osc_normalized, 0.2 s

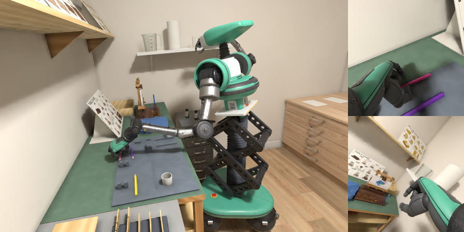R 363 -223 1244, 45 22 -86, 78 37 50, 9, tips 15 29 125, 15 64 126, 7 43 74, -10 40 66, -22 39 60. L 395 630 779, 26 -21 -94, -69 -72 -3, 9, tips 18 -30 106, 18 -65 108, 6 -43 74, -10 -41 66, -22 -39 60. Base. Camera -416 1211 1315, 56 -75 -34, -82 -57 -8

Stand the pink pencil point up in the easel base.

[0.000, 0.000, 0.000, 0.000, 0.000, 0.000, 0.81, 0.000, 0.000, 0.000, 0.000, 0.000, 0.000, 0.000, 0.000, 0.000, 0.000, 0.000, 0.000, 0.000, 0.000, 0.000, 0.001, 0.000, -0.025, 0.000, -0.013, 0.000, 0.80, 0.000, 0.000, 0.000, 0.000, 0.000, 0.000, 0.000, 0.000, 0.000, 0.000, 0.000, 0.000, 0.000, 0.000, 0.000, 0.000, 0.000, 0.000]
